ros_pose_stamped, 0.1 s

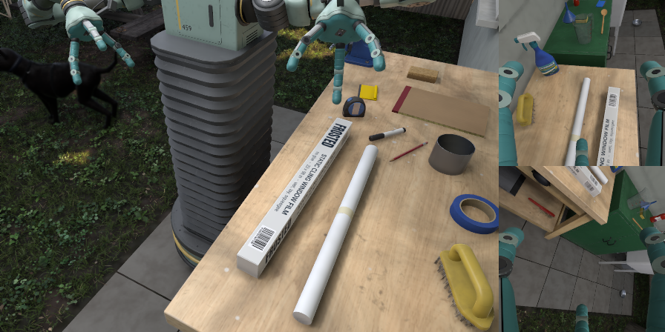R 414 -70 291, 30 72 -62, 93 -10 34, 142, tips 0 -82 147, 71 41 147, -71 41 147. L 385 515 393, 79 27 -55, 49 -82 29, 142, tips 0 82 147, 71 -41 147, -71 -41 147. Camera 972 668 693, -66 -37 -66, -49 87 1
right_pose: {position: {x: 0.4139, y: -0.0697, z: 0.2912}, orientation: {x: -0.620, y: -0.653, z: -0.407, w: 0.154}}
right_gripper: {position: 0.1421}
right_thumb: {thumb_x: 0.0000, thumb_y: -0.0818, thumb_z: 0.1467}
right_index: {index_x: 0.0707, index_y: 0.0408, index_z: 0.1467}
right_middle: {middle_x: -0.0707, middle_y: 0.0408, middle_z: 0.1467}
left_pose: {position: {x: 0.3855, y: 0.5145, z: 0.3934}, orientation: {x: 0.830, y: 0.296, z: 0.472, w: 0.004}}
left_gripper: {position: 0.1421}
left_thumb: {thumb_x: 0.0000, thumb_y: 0.0820, thumb_z: 0.1466}
left_index: {index_x: 0.0711, index_y: -0.0411, index_z: 0.1465}
left_middle: {middle_x: -0.0711, middle_y: -0.0411, middle_z: 0.1465}

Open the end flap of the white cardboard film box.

right_pose: {position: {x: 0.4143, y: -0.0692, z: 0.2911}, orientation: {x: -0.619, y: -0.653, z: -0.407, w: 0.154}}
right_thumb: {thumb_x: 0.0000, thumb_y: -0.0778, thumb_z: 0.1467}
right_index: {index_x: 0.0677, index_y: 0.0388, index_z: 0.1467}
right_middle: {middle_x: -0.0677, middle_y: 0.0388, middle_z: 0.1467}
left_pose: {position: {x: 0.3865, y: 0.5141, z: 0.3919}, orientation: {x: 0.830, y: 0.296, z: 0.473, w: 0.004}}
left_thumb: {thumb_x: 0.0000, thumb_y: 0.0780, thumb_z: 0.1466}
left_index: {index_x: 0.0671, index_y: -0.0391, index_z: 0.1465}
left_middle: {middle_x: -0.0671, middle_y: -0.0391, middle_z: 0.1465}
